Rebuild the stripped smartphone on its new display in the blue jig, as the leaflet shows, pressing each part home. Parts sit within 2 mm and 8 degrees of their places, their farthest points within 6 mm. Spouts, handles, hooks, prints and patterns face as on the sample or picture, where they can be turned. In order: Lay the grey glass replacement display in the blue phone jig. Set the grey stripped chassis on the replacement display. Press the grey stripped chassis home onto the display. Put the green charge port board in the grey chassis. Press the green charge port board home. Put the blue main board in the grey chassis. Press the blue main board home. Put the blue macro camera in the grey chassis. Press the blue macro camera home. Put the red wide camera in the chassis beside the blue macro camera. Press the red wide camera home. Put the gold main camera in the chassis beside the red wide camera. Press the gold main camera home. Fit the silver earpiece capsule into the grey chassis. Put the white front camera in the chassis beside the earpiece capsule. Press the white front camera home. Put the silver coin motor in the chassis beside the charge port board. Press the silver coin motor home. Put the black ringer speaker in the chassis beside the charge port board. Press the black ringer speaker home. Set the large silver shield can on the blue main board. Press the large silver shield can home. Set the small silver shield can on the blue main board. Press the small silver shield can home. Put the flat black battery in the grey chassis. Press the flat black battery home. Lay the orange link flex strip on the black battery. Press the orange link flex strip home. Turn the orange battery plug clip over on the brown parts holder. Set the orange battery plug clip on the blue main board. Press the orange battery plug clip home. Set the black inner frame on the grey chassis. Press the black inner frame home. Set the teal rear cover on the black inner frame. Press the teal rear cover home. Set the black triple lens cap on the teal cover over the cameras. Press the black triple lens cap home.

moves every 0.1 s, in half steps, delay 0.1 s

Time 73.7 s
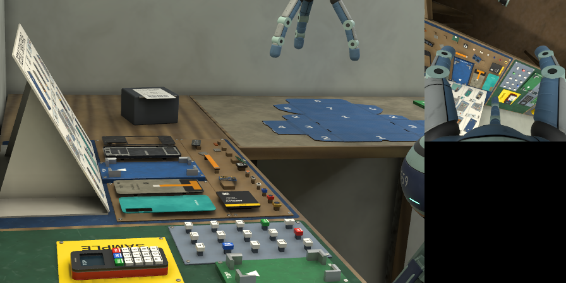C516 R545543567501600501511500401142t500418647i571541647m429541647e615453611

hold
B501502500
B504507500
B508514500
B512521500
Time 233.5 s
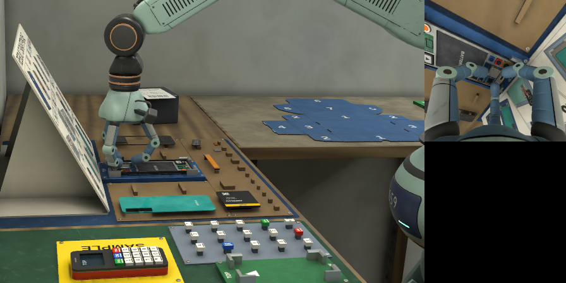C516 R462605579502600501401502485034t500474633i521512633m478512633e538502581

R511480488494496494500t500485512
R520482480489494490500
R529482472484492486500
R529490472485494488500
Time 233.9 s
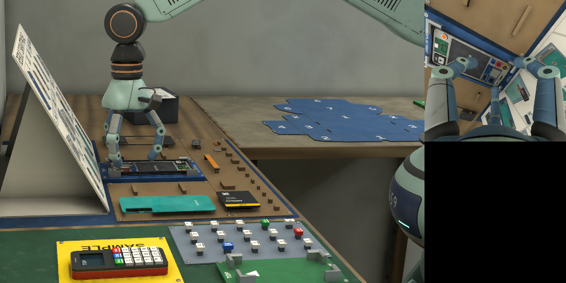C516 R465600576507600494402506481073t500456647i539522646m461523647e539499581

R524498478489494490500t500498500
R513500487493496493500
hold
hold
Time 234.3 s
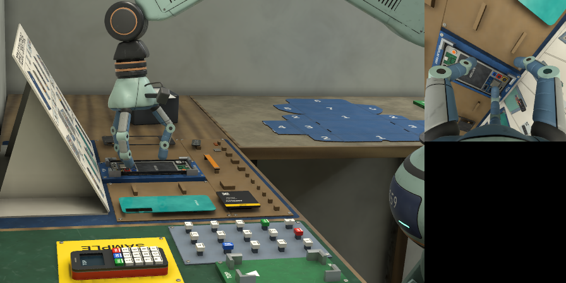C516 R470599571513598488403510477075t500455647i539522646m461523647e539498581

hold
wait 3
R500506500
R500510500
R500510500498500501500
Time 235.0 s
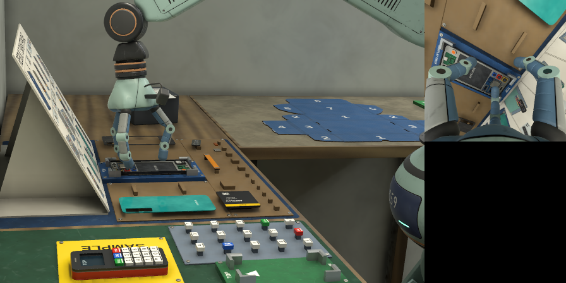C516 R470600571513598488403510477075t500455647i539522646m461523647e539499581

R502510499
R503510501
R500510500
R500516500
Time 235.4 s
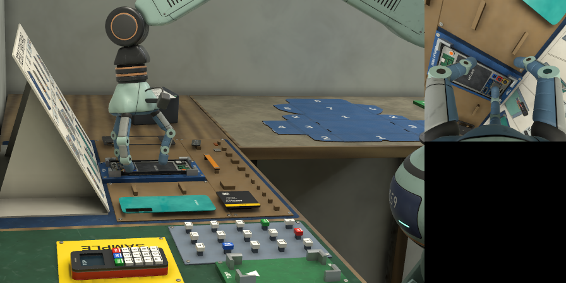C516 R470601572513598487403509477074t500455647i539522646m462522646e539499581

R500524500
R502530499m498501501
R503534498m497502502
R505534497m495503504
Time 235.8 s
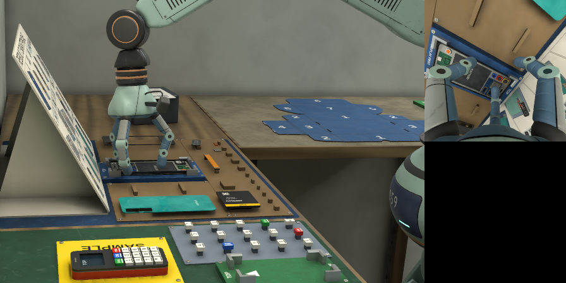C516 R469603572510599489403507477072t500455647i539522646m465520643e539500581

R506532494m494504505
Rm492505506
R508528495m491506507
R508520495m491507507
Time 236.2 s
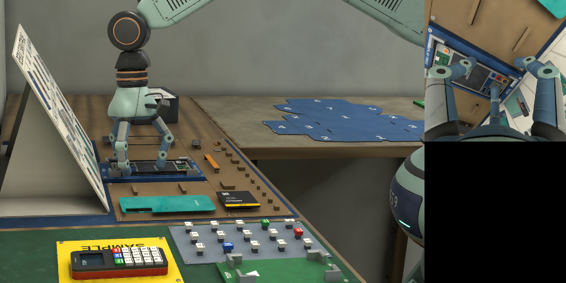C516 R469603572509599489403507477072t500455647i539522646m464520643e539499581

R507508496495500492500m490508507
R505498497m490508506
R503490498m490507504
R500488500m491506502
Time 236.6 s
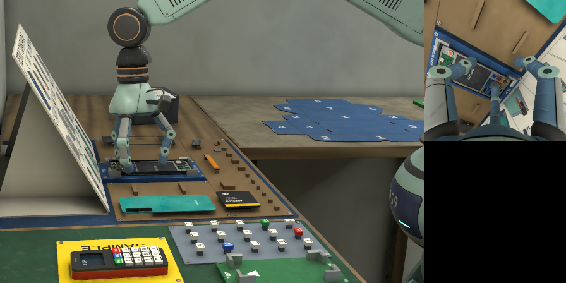C516 R470601571511599489403508477075t500455647i539522646m460523649e539498581

R499488503
R501492502m504498498
R500496500m507496497
Rm507496497
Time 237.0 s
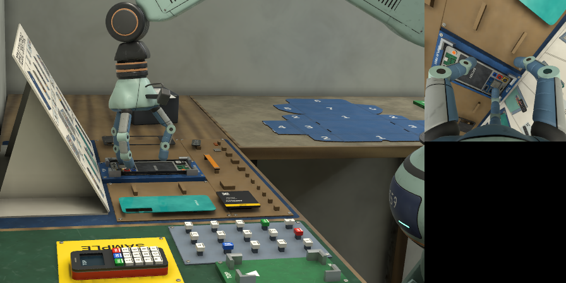C516 R470599572513598487403510477078t500455647i539522646m457525649e540498581

hold
Rm501499499
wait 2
R502498503500498500500t500488500i510506500m490506500
R507496507500494500500t500476500i520512500m479512500
R518496524500484500500t500475500i522513500m478513500
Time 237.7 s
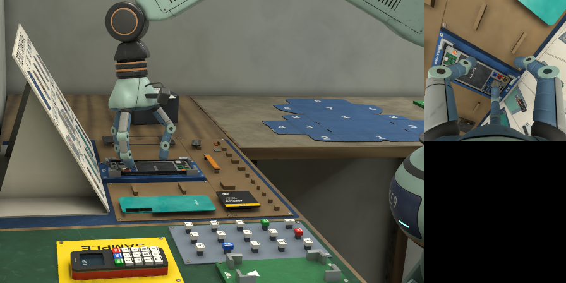C516 R470599572513598487403510476086t500448647i544525647m456525647e540497582

R532496542500474500500
R547498562500460500500m493504499
R560498578502448499500
R568498587502442499500
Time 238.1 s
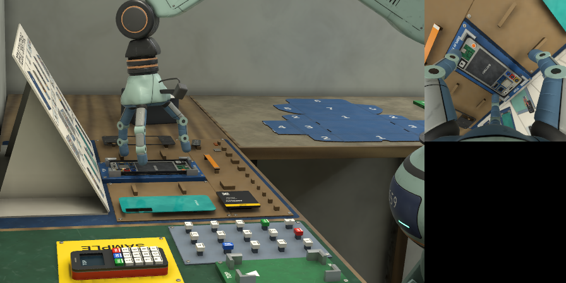C516 R479598583515598490412509453128t500428647i562536647m438536647e544491586

R570498593500440500500
R570500593502440499500
R571500592502438499500
R572498594502438499500
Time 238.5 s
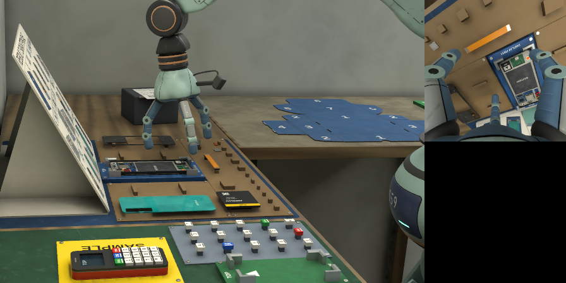C516 R492598601518598497437509423129t500427647i563536647m437537647e550484591

R572496594502438499500
R572498594502438499500
R571498592502440499500
R563498583500444500500
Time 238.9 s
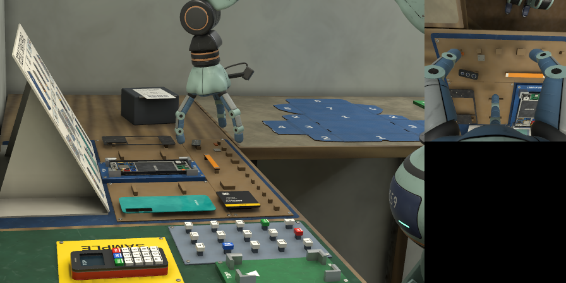C516 R508597621517598505479508403129t500427647i563536647m437537647e558476598

R555498571500452500500
R543500556502464499500
R528504537502476499500
R513508520503486501500
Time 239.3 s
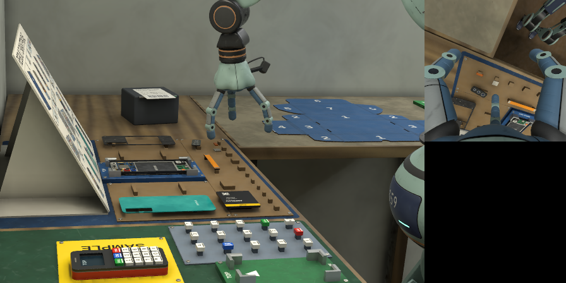C516 R520597637514599510515508401129t500427647i563536647m437537647e564472603

R504508507
R500506500500500500500
hold
hold
